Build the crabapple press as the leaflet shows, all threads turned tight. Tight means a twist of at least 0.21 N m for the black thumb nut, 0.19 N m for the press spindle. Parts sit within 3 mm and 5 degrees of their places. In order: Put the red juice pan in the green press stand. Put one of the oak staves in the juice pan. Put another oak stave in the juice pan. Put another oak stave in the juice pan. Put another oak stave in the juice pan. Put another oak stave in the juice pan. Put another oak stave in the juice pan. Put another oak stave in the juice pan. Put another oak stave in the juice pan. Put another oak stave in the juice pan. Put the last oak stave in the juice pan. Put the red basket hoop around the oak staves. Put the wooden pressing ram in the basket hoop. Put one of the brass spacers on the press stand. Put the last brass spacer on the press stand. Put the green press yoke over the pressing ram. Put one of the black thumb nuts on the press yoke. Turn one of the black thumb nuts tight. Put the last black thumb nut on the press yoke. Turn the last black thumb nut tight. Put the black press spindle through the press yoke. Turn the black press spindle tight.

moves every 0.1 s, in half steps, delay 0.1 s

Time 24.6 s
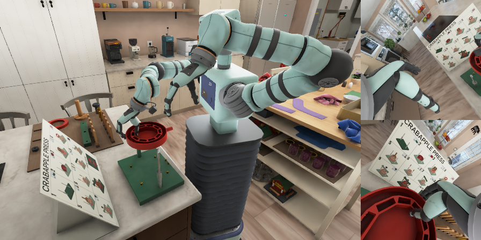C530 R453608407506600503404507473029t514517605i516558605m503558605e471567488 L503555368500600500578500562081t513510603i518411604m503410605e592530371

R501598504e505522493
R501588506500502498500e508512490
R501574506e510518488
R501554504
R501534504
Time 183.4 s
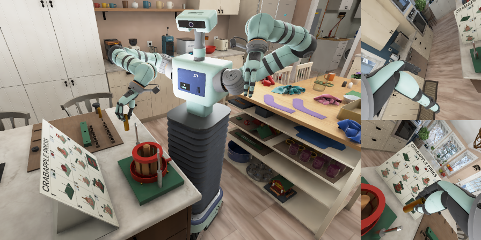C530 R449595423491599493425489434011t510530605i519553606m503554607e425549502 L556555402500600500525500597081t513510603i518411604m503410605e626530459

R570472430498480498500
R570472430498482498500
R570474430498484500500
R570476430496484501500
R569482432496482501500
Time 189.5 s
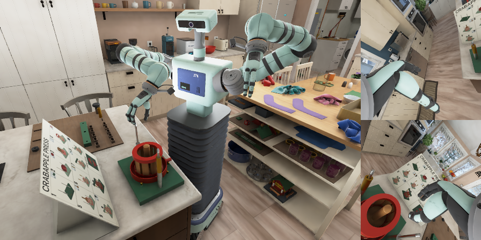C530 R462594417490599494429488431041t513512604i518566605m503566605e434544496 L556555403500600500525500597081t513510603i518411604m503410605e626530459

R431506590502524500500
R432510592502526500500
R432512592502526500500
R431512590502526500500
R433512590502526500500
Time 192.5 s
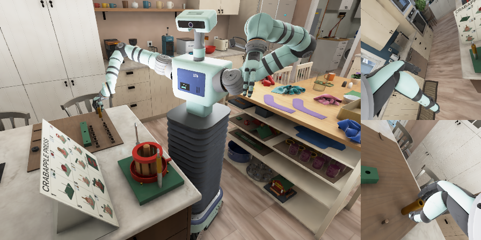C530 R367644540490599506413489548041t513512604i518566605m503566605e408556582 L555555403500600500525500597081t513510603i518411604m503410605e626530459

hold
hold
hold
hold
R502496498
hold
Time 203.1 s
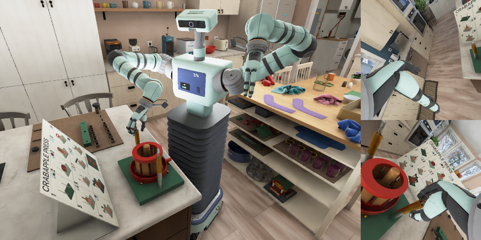C530 R455616434490599494436489424037t512515605i518564606m504565605e421553504 L556555402500600500525500597081t513510603i518411604m503410605e626530459

R484414513500504498500
R468420522502510498500
R442454537502512498500
R420492550502510498500
R412518553502508498500
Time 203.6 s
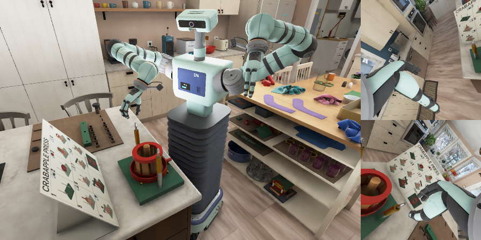C530 R448598438491600495431491428038t513514605i518564606m504565605e418542513 L556555403500600500525500597081t513510603i518411604m503410605e626530459

R412528553500508498500
R414532553500508498500
R416534552502508498500
R418536552502508498500
R418536550502508498500
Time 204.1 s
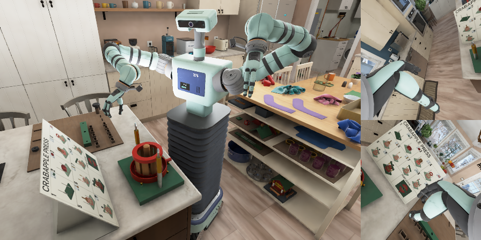C530 R424606452494600496426493433038t513514605i518564606m504565605e407549533 L556555403500600500525500597081t513510603i518411604m503410605e626530459

R418536550502510498500
R416536552502510500500
R416536552500508500500
R418534550500508498500
R418534550502508498500
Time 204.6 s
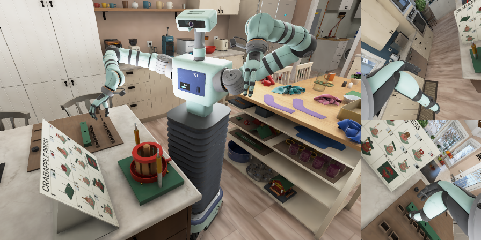C530 R401617465496600498421495439038t513514605i518564606m504565605e402557552 L556555403500600500525500597081t513510603i518411604m503410605e626530459

R418536550502508498500
R418538550500508498500
R420540550500508500500
R423546547500508500500
R429554544500508498500
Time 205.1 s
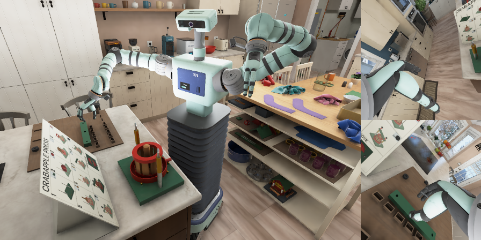C530 R378628479498600499416498445038t513514605i518564606m504565605e402562564 L556555403500600500525500597081t513510603i518411604m503410605e626530459

R445558535500508498500e498520500
R462558525502508500500
R480548514502506500500
R493534505500504500500
R502516502
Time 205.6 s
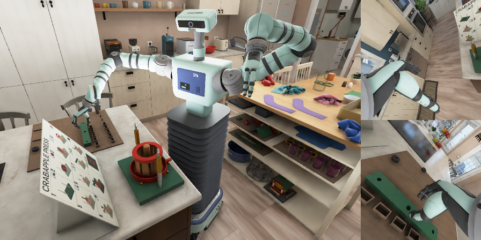C530 R364643487500600500413500451038t513514605i518564606m504565605e401568564 L555555403500600500525500597081t513510603i518411604m503410605e626530459

R502502502
hold
hold
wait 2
R502498500
R504496499
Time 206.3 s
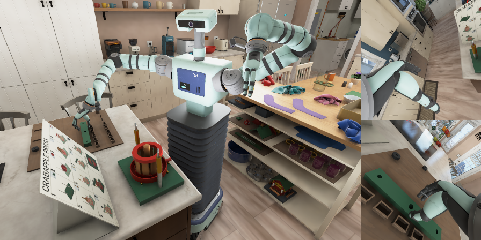C530 R364646487500600500412500452038t513514605i518564606m504565605e401569564 L556555403500600500525500597081t513510603i518411604m503410605e626530459

hold
hold
hold
R500508502500502500500
R498518502
R498518500
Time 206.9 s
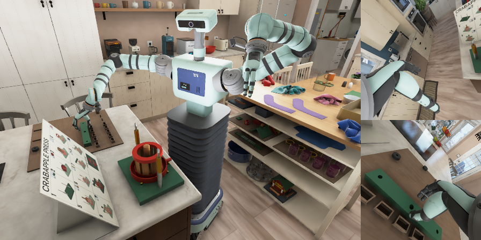C530 R364647487500600500412500452038t513514605i518564606m504565605e401569563 L556555403500600500525500597081t513510603i518411604m503410605e626530459

R500516500
R502516502
R502514502
R502514502
R502514502
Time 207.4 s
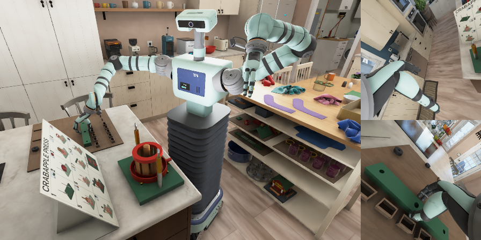C530 R364652487500600500412500453038t513514605i518564606m504565605e401573562 L556555403500600500525500597081t513510603i518411604m503410605e626530459

hold
R500502502
hold
Rt499498500
Rt500499500i500495500m500494500
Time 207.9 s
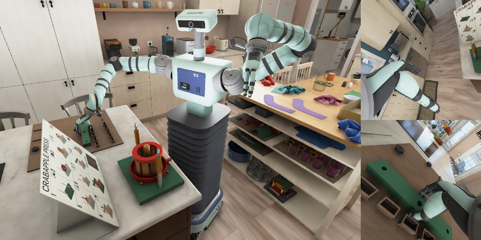C530 R364654486500600500412500453036t513516605i518564606m504565605e401574561 L556555403500600500525500597081t513510603i518411604m503410605e626530459

Ri501491501m499490502
Rt501510500i500489500m500488500
Rt501514500i501490501m499488500
Ri500488499m500485497
Ri500488499
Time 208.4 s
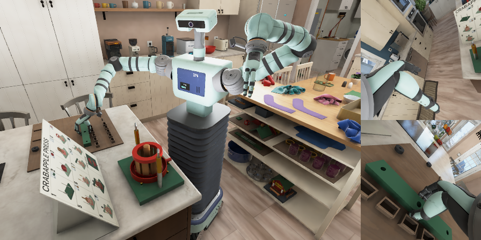C530 R364654486500600500412500452031t513515606i519559608m503559608e401574561 L556555403500600500525500597081t513510603i518411604m503410605e626530459

hold
hold
Rt501516498i499490498m501488496
hold
hold
R505484503
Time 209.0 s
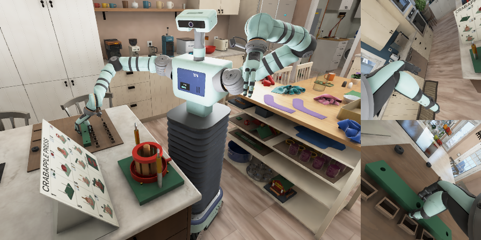C530 R364654486500600500412500452031t513514607i520557608m502557608e401574561 L556555403500600500525500597081t513510603i518411604m503410605e626530459

R506466501
R515440493
R527422483
R545414469500498500500e501460496
R559416458e503462485
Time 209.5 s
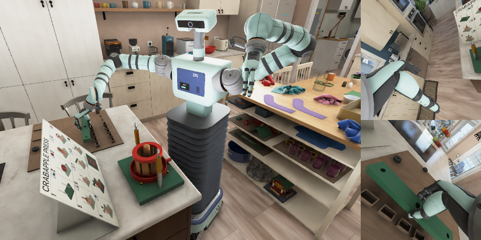C530 R368642484500600500412500452031t514513607i520557608m502556608e401569563 L555555403500600500525500597081t513510603i518411604m503410605e626530459

R566424451500498500500e501470475
R570432448e500478467
R571438446e500480459
R573440446500498500500e503474451
R576444447e506472444
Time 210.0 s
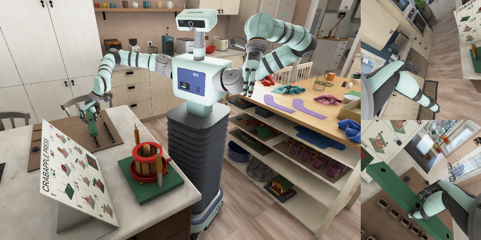C530 R386624470500600500413500451031t514513607i520557608m502556608e401561556 L555555403500600500525500597081t513510603i518411604m503410605e626530459

R578444447
R577444445500498498500
R577448445
R577452445500498500500
R579454444
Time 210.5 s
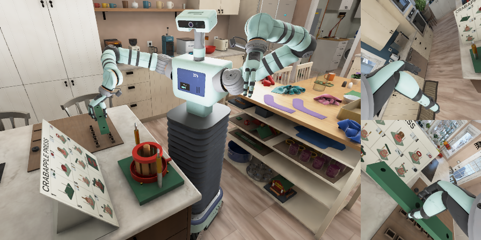C530 R406611455500600500413500450031t515513607i520557608m502556608e404554540 L556555403500600500525500597081t513510603i518411604m503410605e626530459

R579456444
R579458444500498500500
R579460444
R581464444498498498500
R581466444498498498500
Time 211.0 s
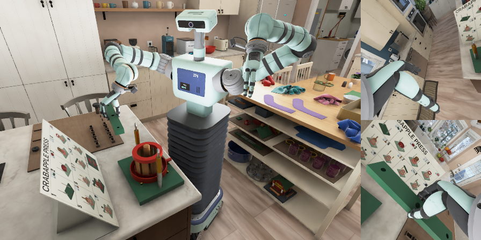C530 R426602440500600501414500449031t515513607i520557608m502556608e413547519 L556555402500600500525500597081t513510603i518411604m503410605e626530459

R581468442500498500500
R583472442
R581476444498498500500
R581478444
R581480444
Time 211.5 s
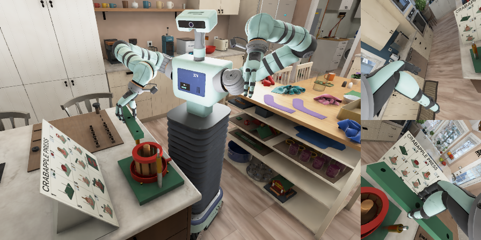C530 R451595422500600501415500448031t515513607i520557608m502556608e430542500 L556555402500600500525500597081t513510603i518411604m503410605e626530459

R574488449498498498500
R561496458
R536510475498498500500
R515518491
R502512502
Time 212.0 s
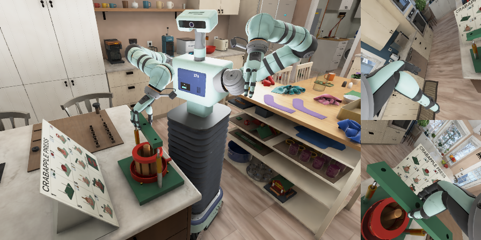C530 R467596410500600500415500447031t515513607i520557608m502556608e447544488 L556555402500600500525500597081t513510603i518411604m503410605e626530459

hold
hold
hold
hold
hold
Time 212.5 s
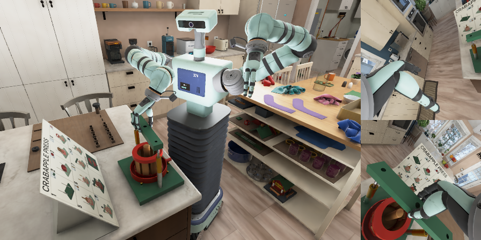C530 R467598410500600500416500446031t515513607i520557608m502556608e448546487 L556555403500600500525500597081t513510603i518411604m503410605e626530459

hold
R497494507
hold
hold
hold
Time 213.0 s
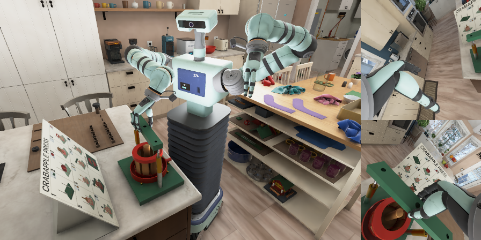C530 R467598410500600500416500446031t515513607i520557608m502556608e447546488 L556555402500600500525500597081t513510603i518411604m503410605e626530459

hold
R499500504500494498500
R499508506497490496500
R499512506497492494500
R497514505499494496500
R499514504500496498500
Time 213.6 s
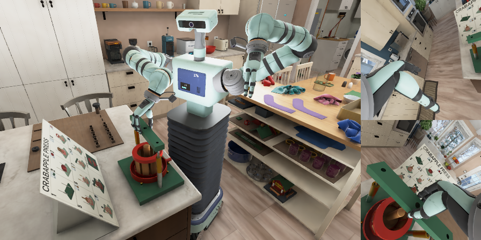C530 R467601410502600499418501442031t515513607i520557608m502556608e444547488 L556555402500600500525500597081t513510603i518411604m503410605e626530459

R501516504
R503524504
R501530504
R499528504
R499522504
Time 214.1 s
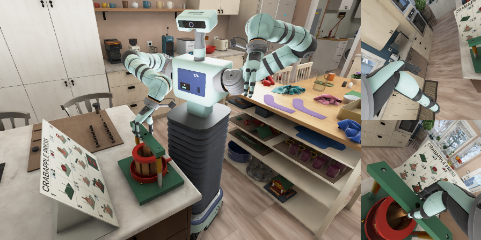C530 R467608410503600499419502441031t515513607i520557608m502556608e443552488 L556555402500600500525500597081t513510603i518411604m503410605e626530459

R499510506
hold
R501496504
hold
Rt497497499i500503500m500504500
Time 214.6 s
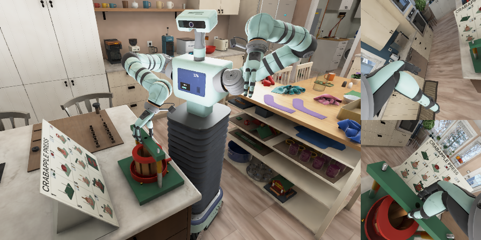C530 R466612411503600499419502441031t515513607i520557608m502556608e443554487 L556555403500600500525500597081t513510603i518411604m503410605e626530459

Rt495481497i500506500m500508500
Rt495482496i499509499m501510498
R501498504t497486497i499508499
Rt499498499i499503499m501501499
Rt500505500i499499498m500498499
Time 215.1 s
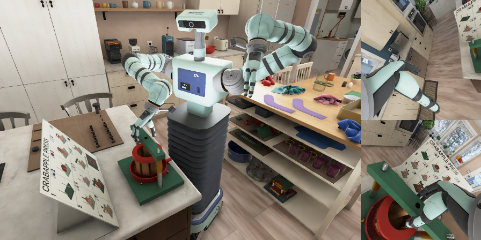C530 R467612411503600499419502441055t510497604i519564607m503564607e443554487 L556555403500600500525500597081t513510603i518411604m503410605e626530459

R499498504t501508501m500497499
Rt501507501
hold
Rt500503500
hold
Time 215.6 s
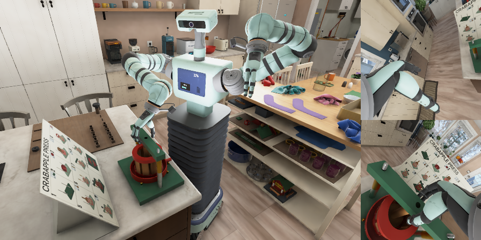C530 R467612411503600499419502441046t511504605i518563605m503562605e443554487 L556555403500600500525500597081t513510603i518411604m503410605e626530459

hold
hold
R500480502t502503500i500507500m500508500
R498460502
R494438501
R486426501495502497500i500502500
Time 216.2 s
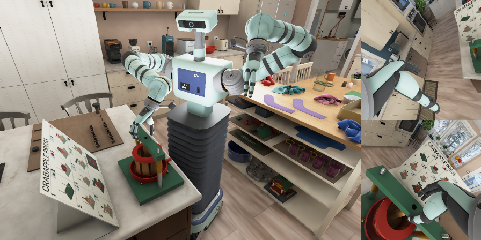C530 R466607410503600499419502441048t512508604i518569605m503569606e443552488 L556555402500600500525500597081t513510603i518411604m503410605e626530459

R467440500482512479500
R447466498466522458500t500501500
R430476497458524449500
R423474500454524448500
R424468506452520448500
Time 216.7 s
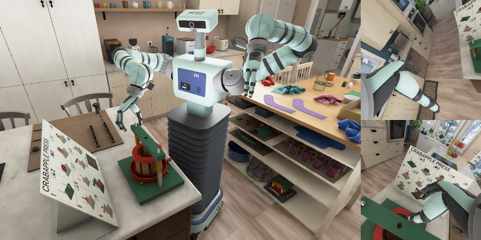C530 R457595408527593475414512451048t513509604i518570605m503570605e429550498 L556555403500600500525500597081t513510603i518411604m503410605e626530459

R427462512448516449500
R431456521444512450500
R435454533442506452500
R439454544441500456500
R442458558438494461500
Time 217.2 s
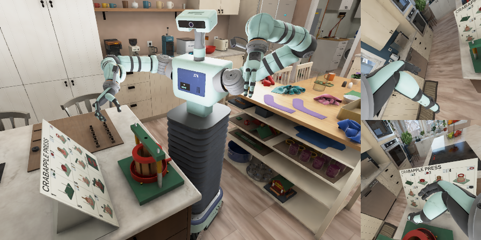C530 R436582412558542431419530450048t513509604i518570605m503570605e408564521 L556555403500600500525500597081t513510603i518411604m503410605e626530459

R449472573437486469500
R455490588439480479500
R460512593448480492500
R462532591460480503500
R461546585477482517500
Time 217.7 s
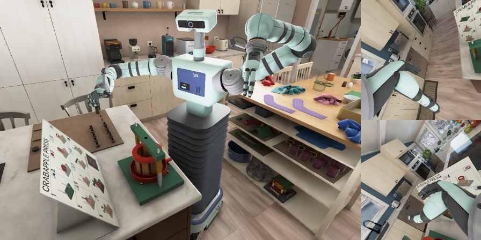C530 R423578433573493432433512427048t513509604i518570605m503570605e401583550 L555555403500600500525500597081t513510603i518411604m503410605e626530459

R456552579491486528500
R453552574503486540500
R448550571513486548500
R442546570521488555500
R440540570526488562500
